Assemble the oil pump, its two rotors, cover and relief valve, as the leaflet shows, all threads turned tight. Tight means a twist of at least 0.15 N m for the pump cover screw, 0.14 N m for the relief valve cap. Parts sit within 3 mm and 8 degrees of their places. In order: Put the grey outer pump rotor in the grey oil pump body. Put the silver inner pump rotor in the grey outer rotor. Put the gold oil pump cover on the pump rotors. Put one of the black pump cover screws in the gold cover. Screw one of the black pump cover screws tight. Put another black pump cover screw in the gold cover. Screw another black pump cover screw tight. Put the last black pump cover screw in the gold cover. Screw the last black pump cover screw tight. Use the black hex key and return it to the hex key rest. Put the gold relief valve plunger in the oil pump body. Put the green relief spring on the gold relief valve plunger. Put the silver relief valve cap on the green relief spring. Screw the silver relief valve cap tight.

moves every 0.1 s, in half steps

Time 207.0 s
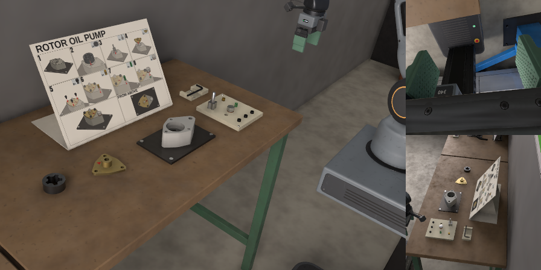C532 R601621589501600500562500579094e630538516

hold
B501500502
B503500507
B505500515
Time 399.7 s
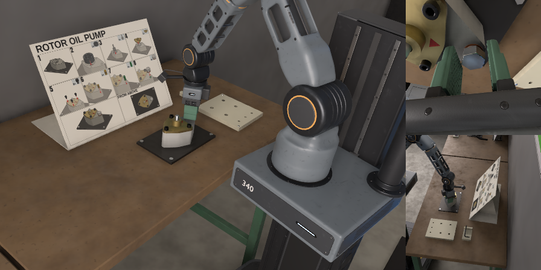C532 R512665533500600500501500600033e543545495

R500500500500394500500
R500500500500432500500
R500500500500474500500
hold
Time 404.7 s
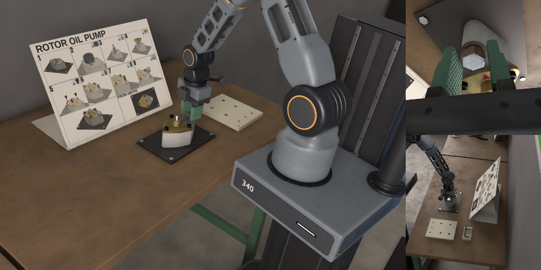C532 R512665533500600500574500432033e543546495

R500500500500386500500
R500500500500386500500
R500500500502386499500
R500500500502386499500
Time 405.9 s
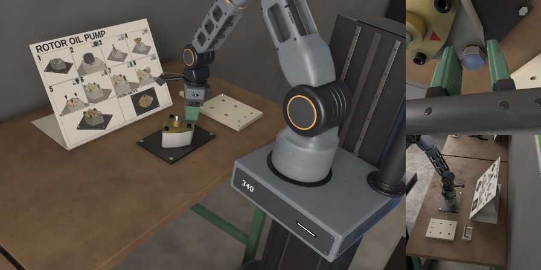C532 R512665533500600500480500598033e543546496

R502500499500432500500
hold
R500500500
R500500500500500500467
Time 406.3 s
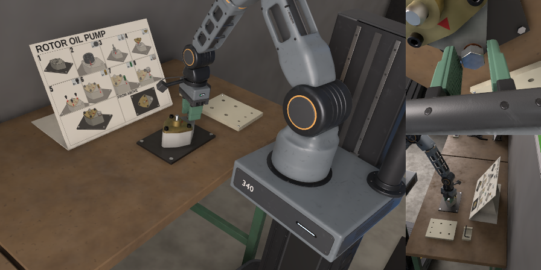C532 R512665533500600500452500588033e543546496

hold
R500500500
hold
hold
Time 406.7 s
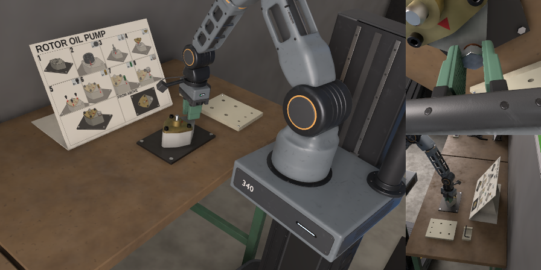C532 R512665533500600500452500588023e543546496

hold
R500500500500508500500
R500500500500546500500
R500500500500590500500
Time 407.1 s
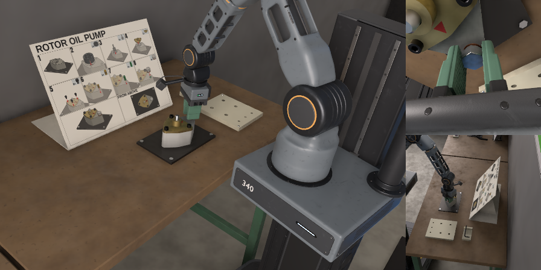C532 R512665533500600500473500596023e543546496

R500500500500610500500
R500500500500612500500
R498500501500614500500
R498500501500614500500
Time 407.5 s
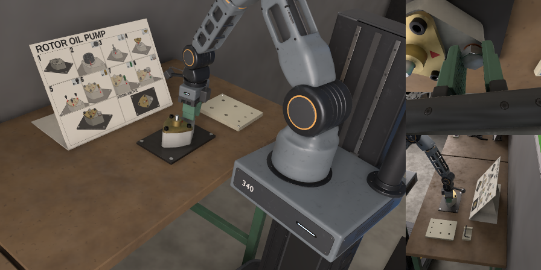C532 R512665533500600500553500585023e543546496

R498500501500614500500
R498500501498614501500
R498500501498614501500
R498500501498614501500
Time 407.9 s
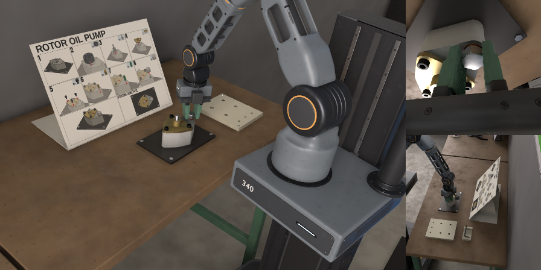C532 R512665533500600500598500518023e543546496

R498500501498614501500
R498500501498614501500
R500500500498614501500
R501500502498614501500
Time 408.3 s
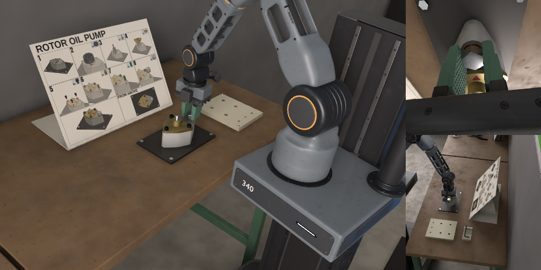C532 R511665533500600500579500439023e543546496

R501500502500616500500
R501500502500616500500
R501500502501614502500
R500500500500614500500
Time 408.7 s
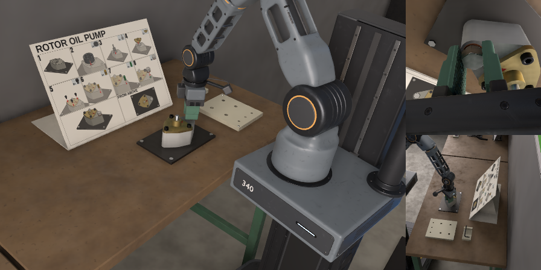C532 R511665533500600500507500400023e543546496

R500500500500612500500
R500500500500606500500
R500500500500568500500
R502500499500526500500
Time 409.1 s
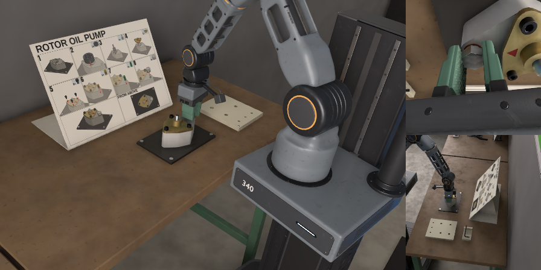C532 R511665533500600500448500414023e543546496

hold
hold
R502500499500498500510
hold
hold
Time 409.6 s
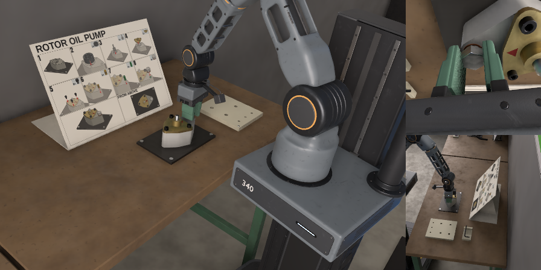C532 R511665533500600500448500414024e543546496

hold
R498498501501494502500
R498498501500456500500
R500500500500414500500
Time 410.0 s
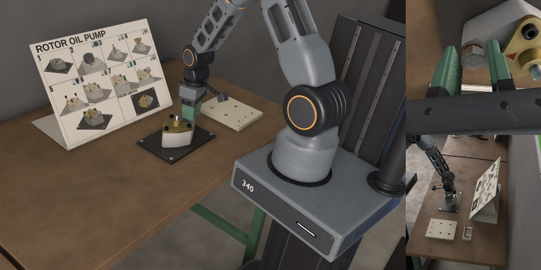C532 R512665533500600500468500405033e543546496

R500500500500394500500
R500500500500392500500
R500500500500392500500
R500500500500392500500
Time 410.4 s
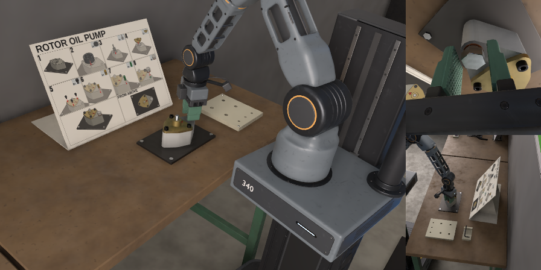C532 R512665533500600500545500411033e543546496

R500500500500390500500
R500500500500390500500
R500500500500390500500
R500500500503390500500
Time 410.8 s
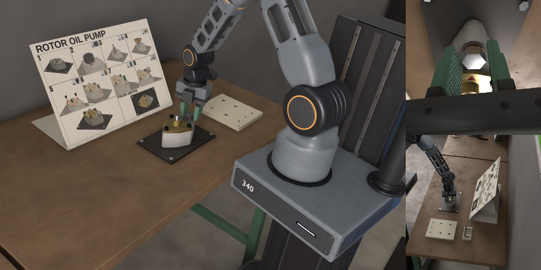C532 R512665533500600500596500472033e543546496

R500500500503390500500
R500500500500392500500
R500500500499392498500
R500500500500392500500
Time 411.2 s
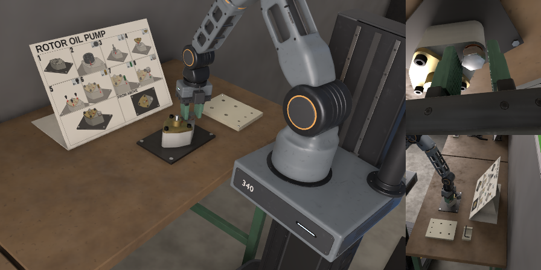C532 R512665533500600500587500549033e543546496

R500500500500390500500
R500500500502390499500
R500500500502390499500
R500500500500390500500
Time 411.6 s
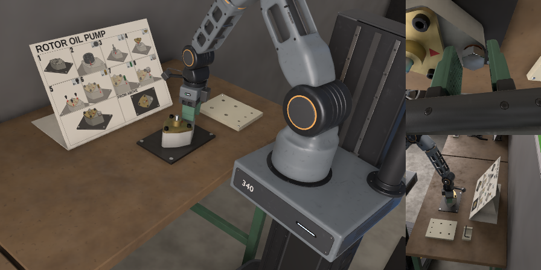C532 R511665533500600500525500597033e543546496

R500500500500390500500
R500500500500390500500
R502500499500392500500
R500500500500390500500
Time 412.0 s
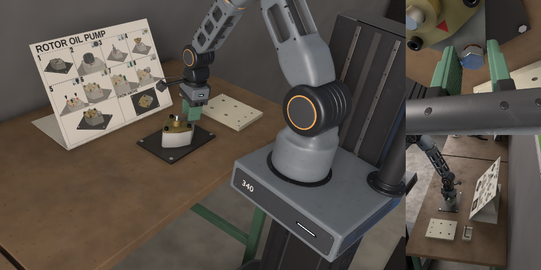C532 R512665533500600500448500585033e543546496

R500500500503390500500
R500500500503390500500
R500498500500392500500
R500498500500398500500
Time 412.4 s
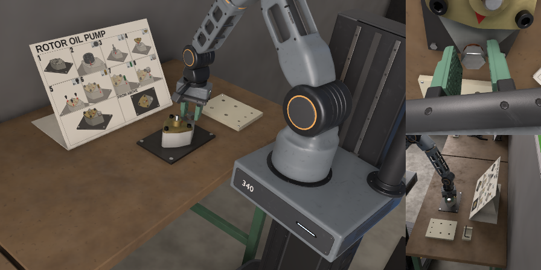C532 R512665533500600500405500531033e543546496

R500500500500434500500
hold
hold
R500500500500500500467
hold
